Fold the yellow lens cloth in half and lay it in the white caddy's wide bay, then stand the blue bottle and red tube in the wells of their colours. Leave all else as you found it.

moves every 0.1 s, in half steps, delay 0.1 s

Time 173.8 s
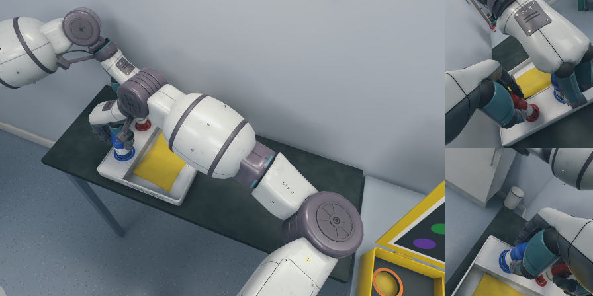C556 R437668365500600500407500538033t522528653i530581654m506582654e554630294 L447664393500600500407500538021t521465653i530422655m506427655e327633359

R499512498 L500512500
R500512500 L500512500
R500512500 L500510500
R500512500 L500510500
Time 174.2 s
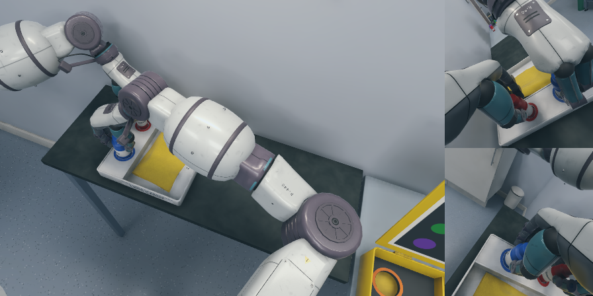C556 R437671365500600500407500538033t522528653i530581654m506582654e554632294 L447667393500600499407500538021t521465653i530422655m506427655e327634359

R500510500e502498499 L500512500
R500510500t500512498i500492498m500495498 L500512500t501491498i499506498m500503498e497496499
R500508500t500503500i500498500m500499500 L500510500t500498500i500502500m500501500
R500508500t500499500i500501500m500501500 L500506500t500501500i500499500m500499500
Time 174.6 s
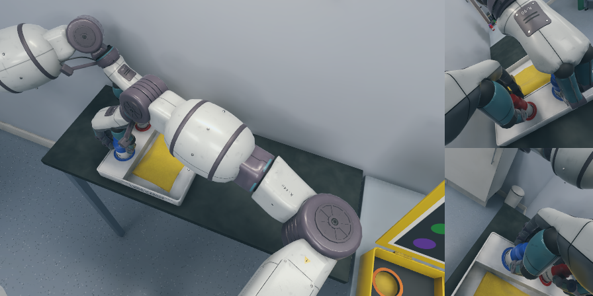C556 R437673365500600500407500538033t522528653i530581654m506582654e555632293 L447669393500600499407500538021t521465653i530421655m506427655e327634358

R500504500 L500504500
Ri500501500m500501500 Lt500501500i500499500m500499500
Rt500499500i500501500m500501500 Li500499500m500499500
Rt500497500i500504500m500504500 Lt500503500i500496500m500496500
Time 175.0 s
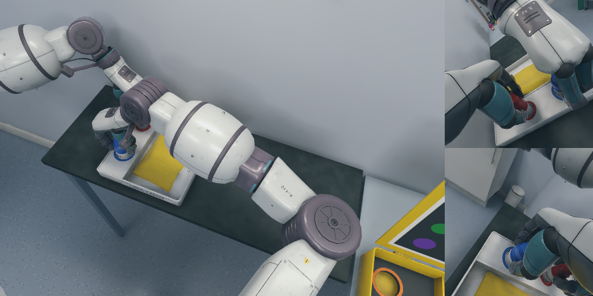C556 R437674365500600500407500538037t522526653i530583655m506584655e555632293 L447669393500600500407500538024t521467654i530420655m506425655e327634358

Rt500493500i500511500m500510500 Lt500507500i500492500m500489500
Rt500491500i500513500m500512500 Lt500509500i500490500m500485500
Rt500493500i500511500m500510500 Lm500487500
R500498500t500497500i500505500 Lt500503500i499496500m500493500
